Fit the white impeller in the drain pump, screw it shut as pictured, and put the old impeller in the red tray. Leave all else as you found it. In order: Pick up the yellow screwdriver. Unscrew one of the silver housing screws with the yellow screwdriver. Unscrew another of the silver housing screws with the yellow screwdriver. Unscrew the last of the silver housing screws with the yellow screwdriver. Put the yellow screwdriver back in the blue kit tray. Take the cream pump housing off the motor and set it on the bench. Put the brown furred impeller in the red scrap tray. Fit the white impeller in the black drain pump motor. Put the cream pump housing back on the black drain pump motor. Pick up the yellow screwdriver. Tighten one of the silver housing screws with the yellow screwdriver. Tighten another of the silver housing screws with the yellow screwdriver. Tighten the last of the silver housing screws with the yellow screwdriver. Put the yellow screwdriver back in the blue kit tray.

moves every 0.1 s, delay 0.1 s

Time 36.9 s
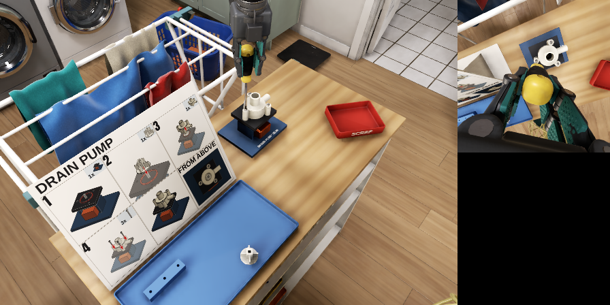C550 R516629424500600501597500524031e624520435

R507504503500448499500
R506504503500450499500
R506504505500450499500
R505504506500450499500
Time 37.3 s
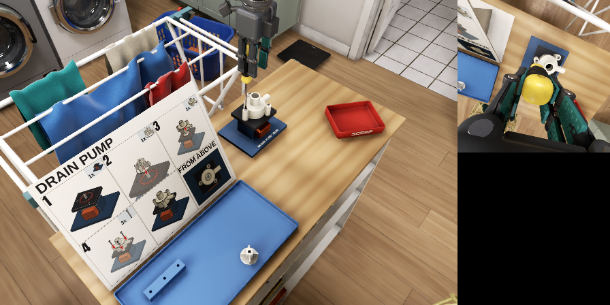C550 R518629425499600500553500585031e629525439

R504504506500450499500
R503504507500450499500
R501504507501450499500
R500504507501450499500
